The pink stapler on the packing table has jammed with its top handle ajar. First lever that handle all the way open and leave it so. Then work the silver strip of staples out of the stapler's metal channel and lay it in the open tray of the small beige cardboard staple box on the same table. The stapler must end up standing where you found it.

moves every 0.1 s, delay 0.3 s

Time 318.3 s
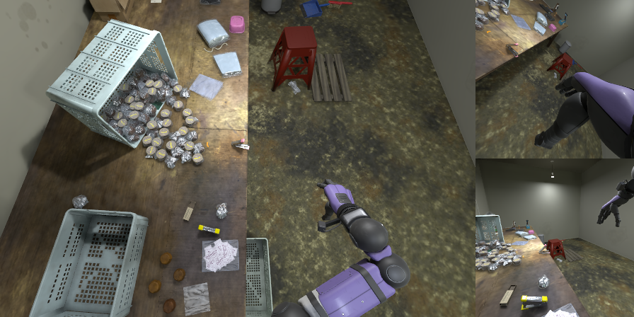C569 R574679282501600501503499600093t515490622i521603619m504605623r487605619l472601598e531640204

hold
Rm500499500
Ri498500500m500485501r500493502l500498501
Ri496500500m500461494r500464501l501481507
Ri495500500m501443477r501442485l504457503
Rm502450466r503440464l509440482
Rm502471471r504463462l509453467
Rm501490484r503485473l507476471
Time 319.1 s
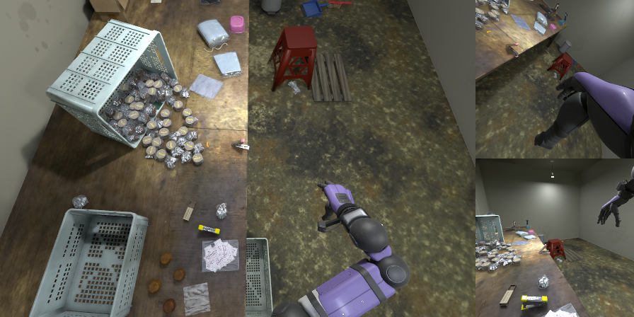C569 R574679282501600501503499600085t515490622i518603619m504577621r487582623l472590604e531640204

Rm501497494r501496488l502494488
Rr500499495l501499498
Rl501499497 B500495500
Rr500500498l502499497 B500482500
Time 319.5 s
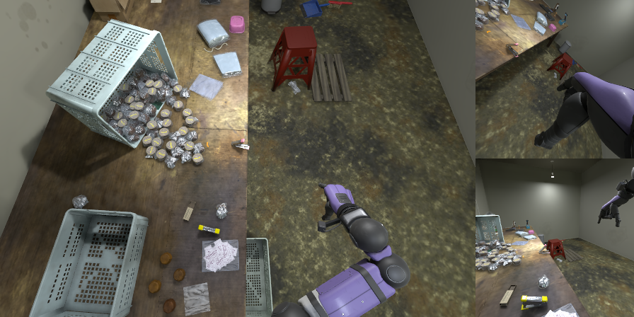C569 R574679282501600501503499600065t515490622i516603619m506537588r491532582l481534575e531640204

B500466500
Rl501500499 B500456500
B500457500
B500468500
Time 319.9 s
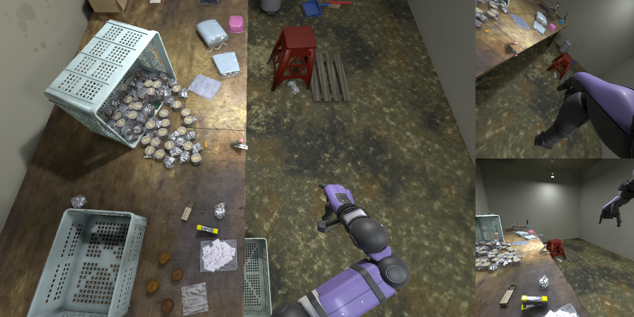C569 R574679282501600501503499600065t515490622i516603619m507536587r491532579l482532572e531640204

B500485500
hold
hold
hold
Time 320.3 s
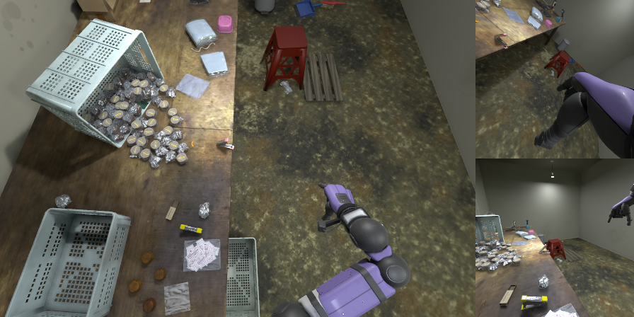C569 R575679282501600501503499600065t515490622i516603619m507536587r491532579l482532571e530640204

hold
hold
hold
R502501511502500506500t500509500i499493502
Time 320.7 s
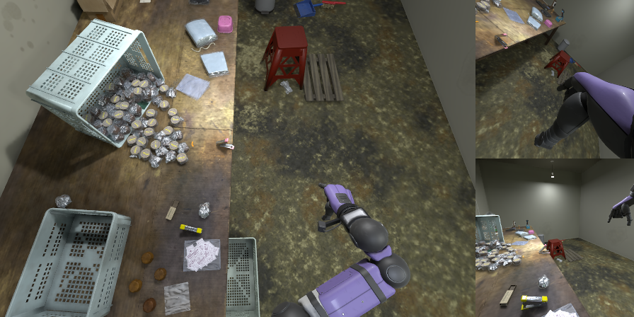C569 R574679282501600501503499600065t515490622i516603619m507536587r491532579l482532571e531640204

R502501523504500513500t500512500i499489503
R495497536504500515500t500511500i500490503
R483495542503500515500t500509497i500491499
R474494545502500513500t500511489i500489489
R472493544502500511500t500510487i501488484
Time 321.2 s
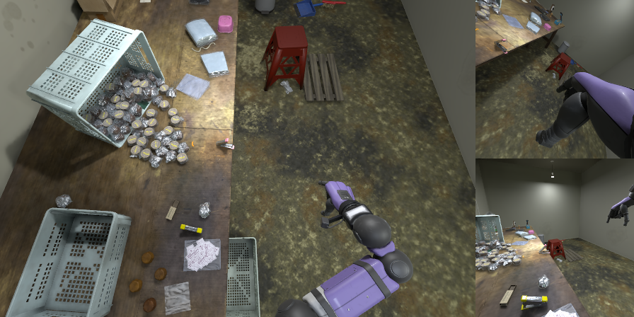C569 R574680288489599504504496600051t515499622i515595621m507536587r491532579l482532571e537636209

R469493543501501510500t501510488i501490486
R469492542501501509500t501509493i501492494
R468492541501501509500t500507498i500495500m500499498r500499498l501500499
R467493540500501508500t500503498i500500499m500500499r500499499l501500500
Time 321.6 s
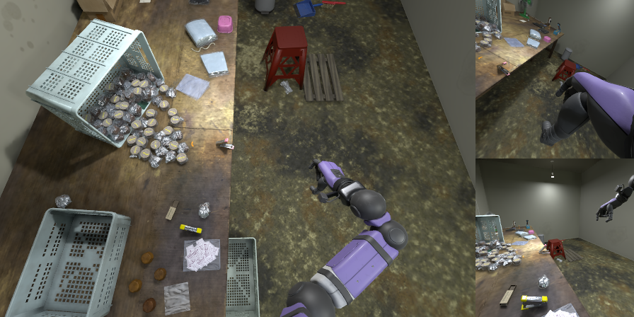C569 R563677307472596507504494600031t515513611i516580610m507536587r491532579l482532571e540631219

R466493539500501508500t500504498i501494497l501500500
R465493539500501508500t501512496i502486493m500499497r500499496l501500497
R464494538500501507500t501500500i500498500m500500501r500500499l500501500
R463493538500501507500t500498500i499504502r500500501
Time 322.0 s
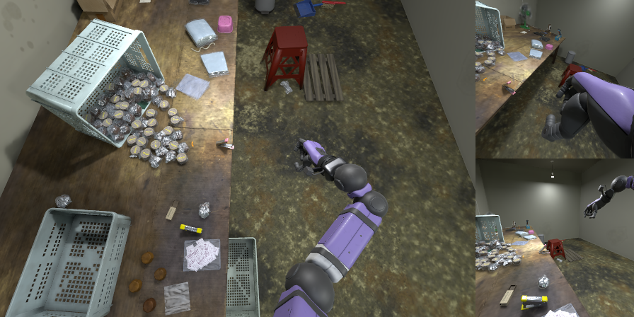C569 R549674324460591507506495600020t516520606i516575606m507536586r491531578l482532570e538627229

R463494536499501508500t500495500
R463494536499501508500
R461495535499502508500i500501500l501500501
R459497533498502508500
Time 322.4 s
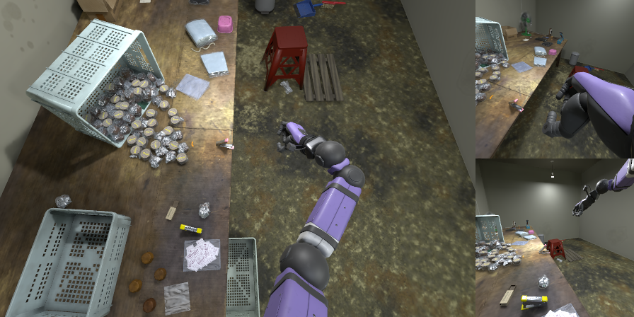C569 R533671340450586507508497600015t517523605i517572605m507536587r491531578l481532570e535621240

R457499529497502510500
R458500524496503511500
R467503511496503509500
R480505501497502507500
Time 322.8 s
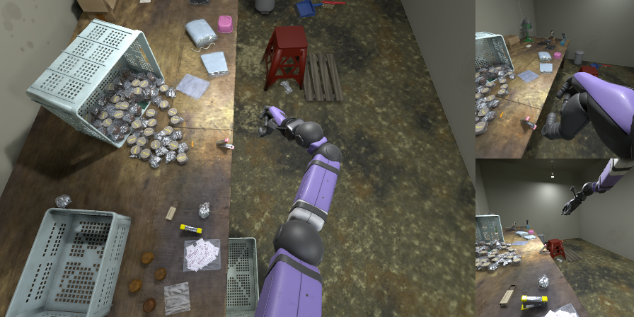C569 R516669354440580505510501600017t517522604i517573605m507536587r491531579l482532571e530612252

R493504497
R498501499
hold
hold
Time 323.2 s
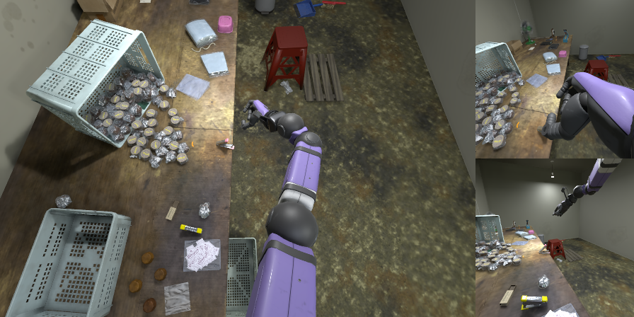C569 R504670358431572504512507599017t517522604i517573605m507536587r491531579l482532571e527609256

hold
R500502500
R500507500e500507500
R500512500e500514499
R500518499e500520499
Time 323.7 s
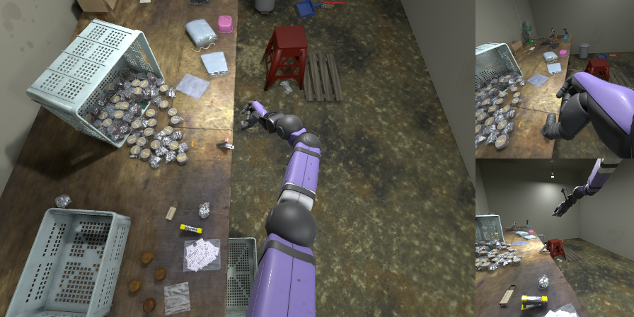C569 R504670358430572504512507599017t517522604i517573605m507536587r491531579l482532571e527609256

R501520500e500519500
R501525500e501518502
R500526501e501517503
R500525500e500519502
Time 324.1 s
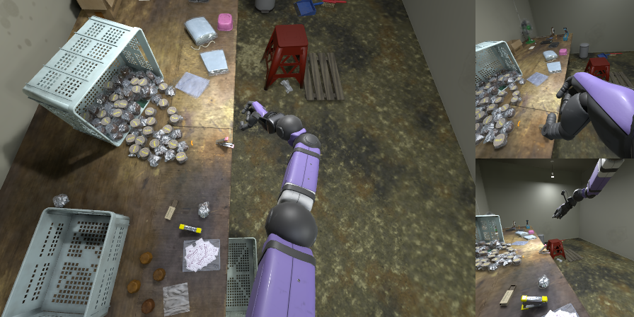C569 R504670358430572504512507599017t517522604i517573605m507536587r491531579l482532571e527610256

R500521500e500522500
R500522500e500522500
R500521500e500523499
R499521500e500522500
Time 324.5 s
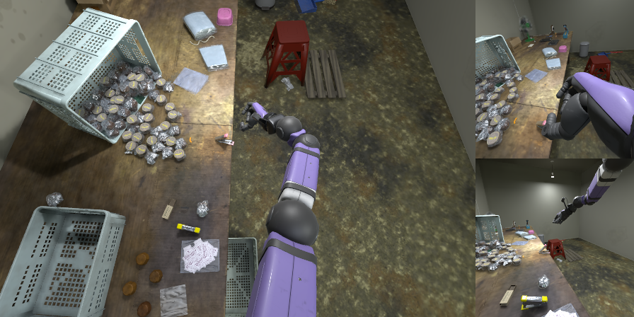C569 R504672358430572504512507599017t517522604i517573605m507536587r491531579l482532571e527609256

R500522500e500521500
R500522500e500521500
R500520500e500522499
R500521500e500521500
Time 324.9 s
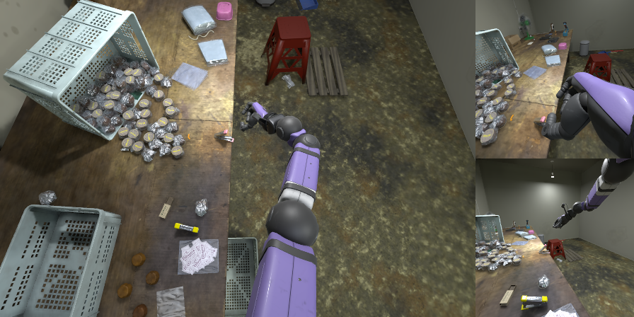C569 R504672358430572504512507599017t517522604i517573605m507536587r491531579l482532571e527609256

R500521500e500521500
R500521500e500521500
R500520500e500522499
R500520500e500522500
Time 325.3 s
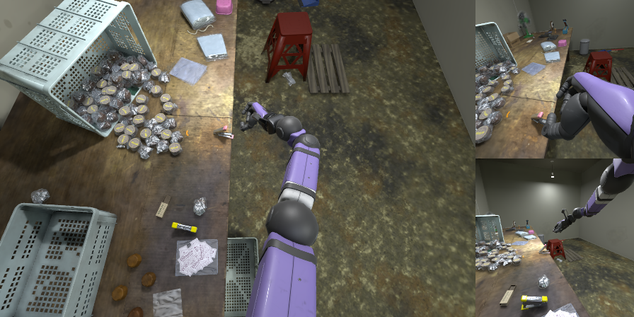C569 R504672358430572504512507599017t517522604i517573605m507536587r491531579l482532571e527609256

R500522500e500521500
R500522500e500521500
R500521500e500521500
R500520500e500522500
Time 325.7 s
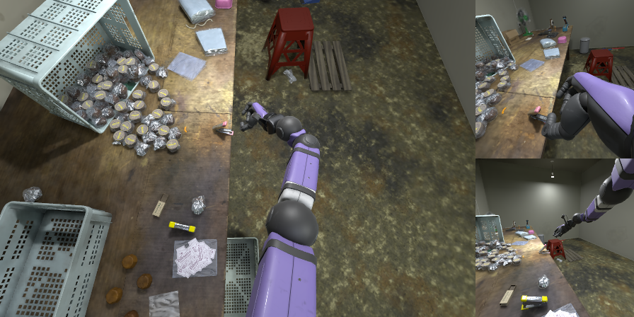C569 R504671358430572504512507599017t517522604i517573605m507536587r491531579l482532571e527609256

R500521500e500522500
R500522500e500522500
R500520500e500523499
R500515500e499525497
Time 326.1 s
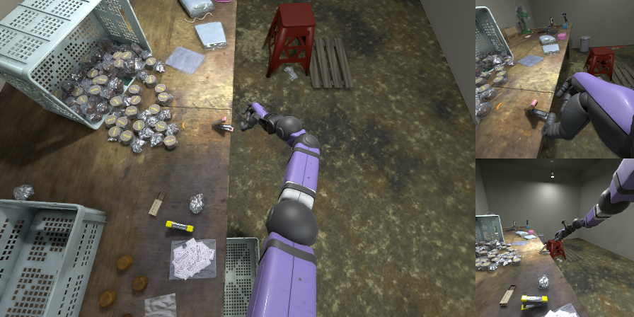C569 R504671358430572504512507599017t517522604i517573605m507536587r491531579l482532571e527608256

R500510500e500519497
hold
hold
hold
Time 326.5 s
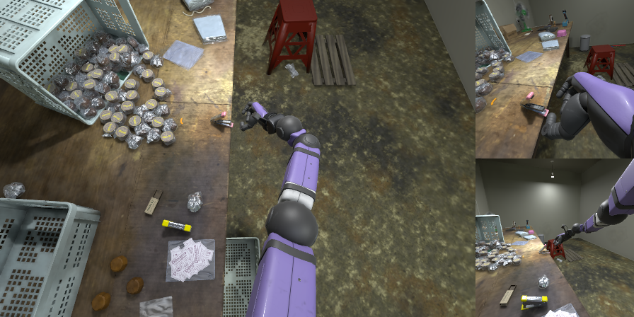C569 R504670358430572504512507599017t517522604i517573605m507536587r491531579l482532571e527610256

hold
hold
R486494508
R472490515
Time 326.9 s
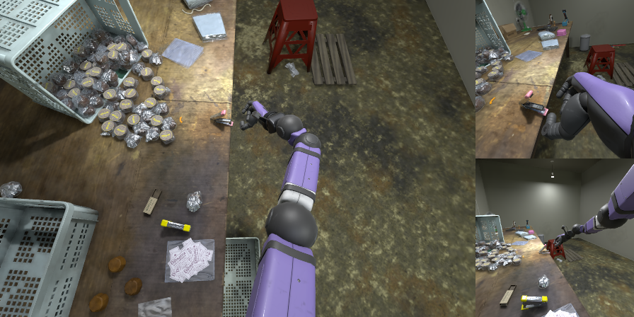C569 R504670358430572504512507599017t517522604i517573605m507536587r491531579l482532571e527609256

R464494517
R467505512500501500500
R474511506
R481511504
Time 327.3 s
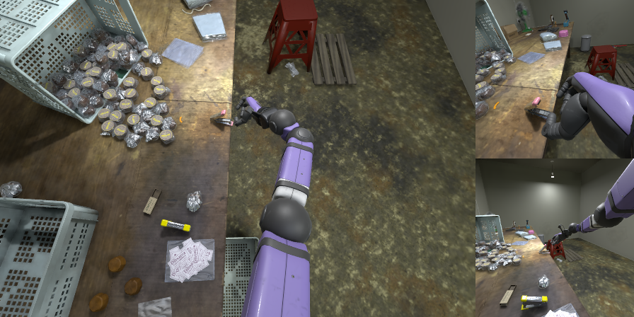C569 R496667362430571504512507599017t517522604i517573605m507536587r491531579l482532571e524608257

R490508502
R495506501
hold
hold
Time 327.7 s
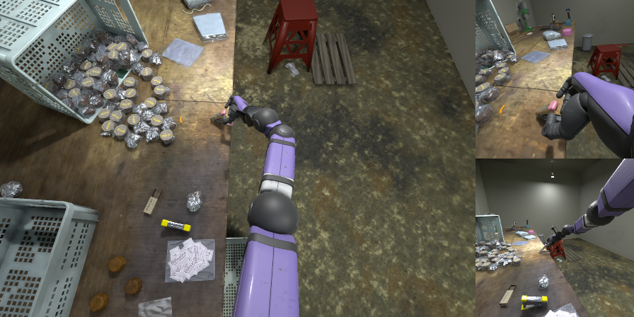C569 R486671364430571504513507599017t517522604i517573605m507536587r491531579l482532571e518606261

hold
hold
hold
Rt501504500i501496500
R499500500t501505500i501495500
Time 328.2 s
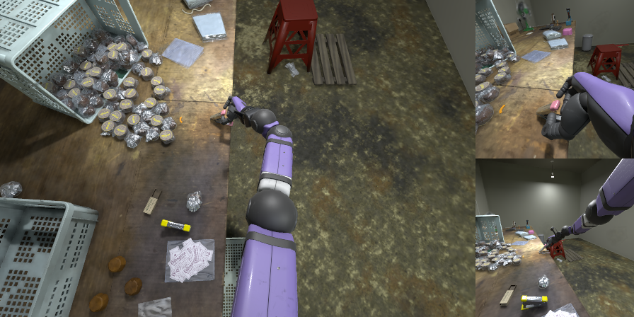C569 R485672365430571504513507599017t517522604i517573605m507536587r491531579l482532571e517606261

Ri501495500
Rt500503500i500495500
Ri500495500
Rt500502500i500495499
Rt500503500i501495499
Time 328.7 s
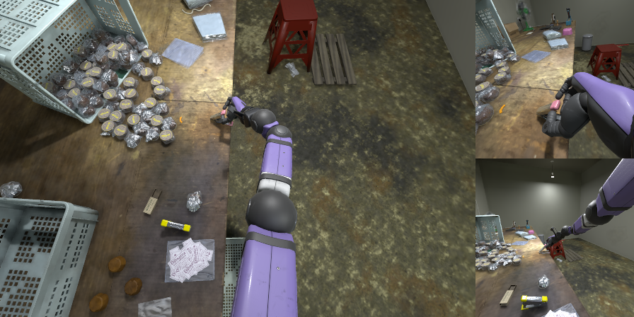C569 R485672365430571504513507599010t517527604i518568605m507536587r491531579l482532571e517606261

Rt500503500i501495499
Rt500501499i500497499r500500499
R500500500500499499500t501507496i501492495m500499497r500499497l501499497
R497498502499496494500t502514493i503487491m500498496r500499496l501499496
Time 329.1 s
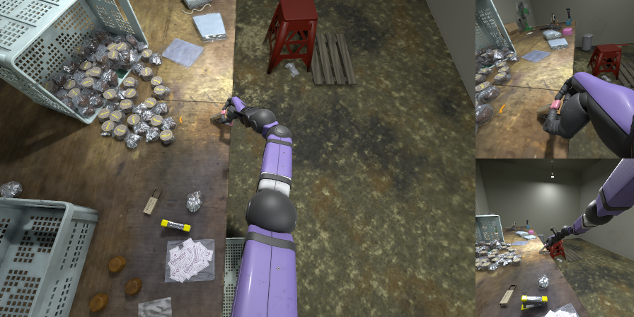C569 R485672365430571504513507599005t517529605i518563605m507536587r491531579l482532571e517606261

R494496504498493488500t502515493i503486491m500498496r500499496l502499496
R490494506498491484500t502516492i503484490m500498496r500499496l502499496
R489494505498491483500m500498496r500499496l502500496
R489495504499491482500m500499496r500499496l501499496
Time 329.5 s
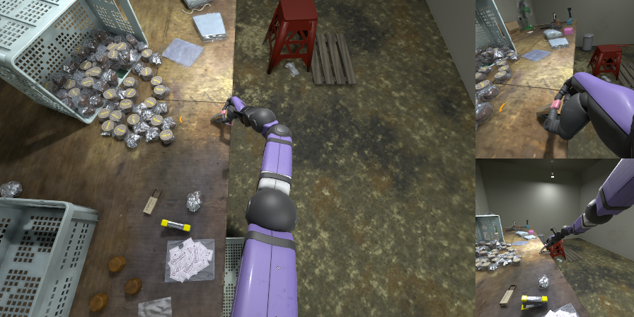C569 R485672365434575501510507599002t518531604i520561604m507535584r492530576l482531567e515603263

R489495504500490482500t501516491m500499496r500499496l501499496
R488496503500490482500m500499496r500499496l500499496
R488496502500491483500m500499496r500499496
R490498500500493486500i503484491m500499496r500499496l500501498
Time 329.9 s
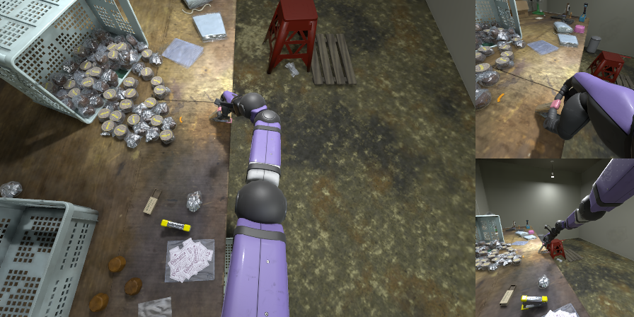C569 R481670366455589492499508600000t519531605i518561604m507533579r492529572l484530562e509601265

R494500500500495491500
Rm500500497r500500497l500501499
R499502499
hold
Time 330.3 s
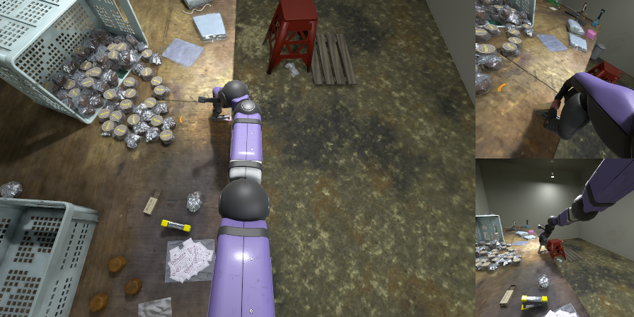C569 R478668367475596488490509599000t518532605i519561604m507532575r492528568l483530558e503602266

Rm500501498r500501498
R499502499500500499500
R497501499501497494500
R494499499501494490500r500500497
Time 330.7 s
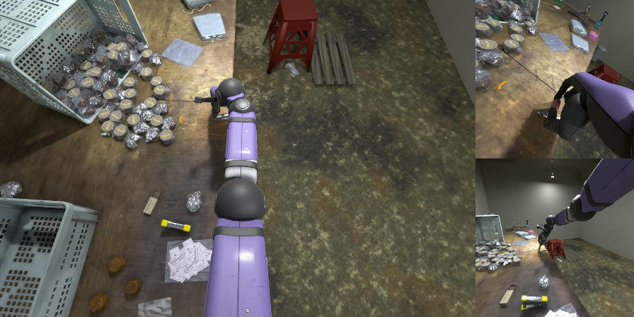C569 R477668367478597488488509599000t518532605i520561604m507532572r492528566l483531557e502602266

R491498499502493488500
R492499500502493487500
R492499500502493487500
R492499500503493487500
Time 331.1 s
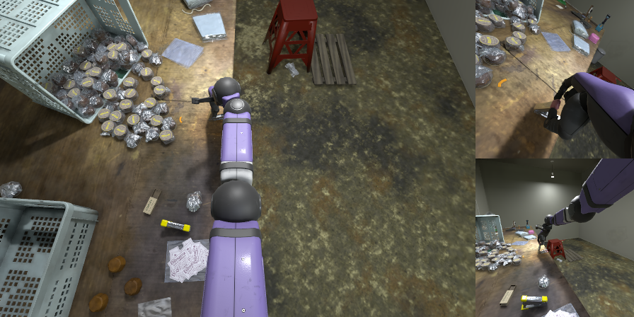C569 R476668367488599489484509598000t518532605i520561605m507532570r492528564l483531557e497604265

R492499498504493487500
R493500497504493487500
R493501498503493487500
R493502498504493487500
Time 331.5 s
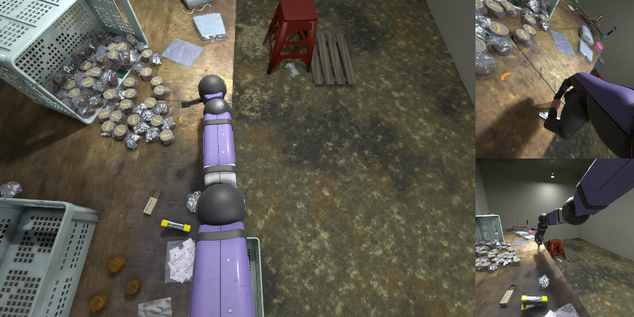C569 R473667367507599492476509597000t518532605i520562605m507532570r492528564l483531557e490606262

R492503497504493487500
R493504495505493488500
R493506495505493488500
R493507494506493487500
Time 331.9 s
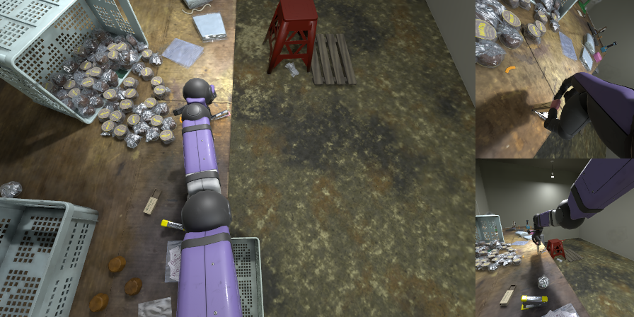C569 R471667366525597499468509594000t518532605i520562605m507532570r492528564l483531557e483608260

R491508493506492486500
R491510491507491485500
R492510490508491485500
R493509489509491485500
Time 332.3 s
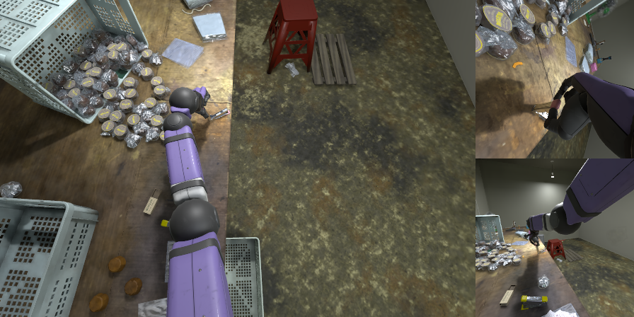C569 R468668365539592508461508592000t518532604i520562605m507532570r492528564l483531557e478611257

R494508490510491486500
R494508490509491486500t503515490i502484490
R496507492508493489500
R497505494506495492500
